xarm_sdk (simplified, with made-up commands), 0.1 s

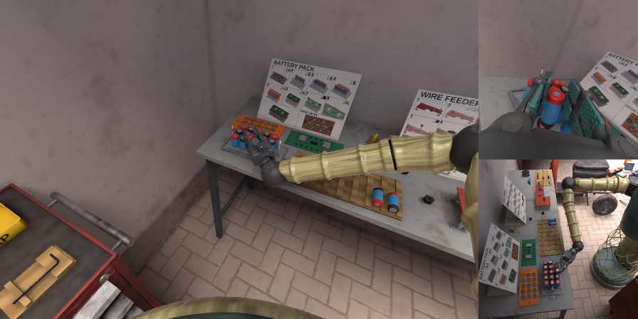R 848 125 114, 87 49 -6, 49 -86 13, 31. Base. Camera 131 17 665, 71 16 -68, 21 -98 0
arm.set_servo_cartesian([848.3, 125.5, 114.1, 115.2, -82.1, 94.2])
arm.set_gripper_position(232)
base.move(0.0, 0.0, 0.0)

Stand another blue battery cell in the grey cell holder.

arm.set_servo_cartesian([848.5, 125.2, 107.9, 114.7, -82.1, 94.7])
arm.set_gripper_position(152)
